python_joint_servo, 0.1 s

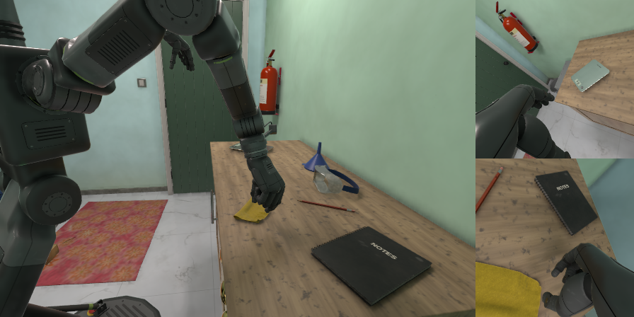R joints -13 119 -29 111 84 -50 123, 284 -549 962, 4 30 -95, -11 -95 -30, 16, tips 15 25 124, 15 69 125, 6 44 74, -10 41 66, -21 39 60. L joints 102 2 -55 69 53 -109 53, 531 -20 1328, 0 0 -100, -100 0 0, 96, tips 15 12 123, 21 -106 124, 4 -106 125, -13 -107 122, -28 -104 102. Torso joints 377. Camera -210 -790 1274, 79 52 -32, 55 -84 2
right.servo_j([-0.235, 2.076, -0.497, 1.938, 1.462, -0.877, 2.148])
right.gripper.move(0.016)
right.move_thumb(0.015, 0.025, 0.124)
right.move_index(0.015, 0.069, 0.125)
right.move_middle(0.006, 0.044, 0.074)
right.move_ring(-0.010, 0.041, 0.066)
right.move_little(-0.021, 0.039, 0.060)
left.servo_j([1.787, 0.039, -0.954, 1.213, 0.921, -1.909, 0.923])
left.gripper.move(0.096)
left.move_thumb(0.015, 0.012, 0.123)
left.move_index(0.021, -0.106, 0.124)
left.move_middle(0.004, -0.106, 0.125)
left.move_ring(-0.013, -0.107, 0.122)
left.move_little(-0.028, -0.104, 0.102)
torso.move(0.377)

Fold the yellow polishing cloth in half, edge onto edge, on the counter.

right.servo_j([-0.204, 2.167, -0.540, 2.040, 1.386, -0.865, 2.204])
right.gripper.move(0.017)
right.move_thumb(0.015, 0.025, 0.125)
right.move_middle(0.006, 0.044, 0.073)
left.servo_j([1.789, 0.036, -0.955, 1.209, 0.921, -1.909, 0.922])
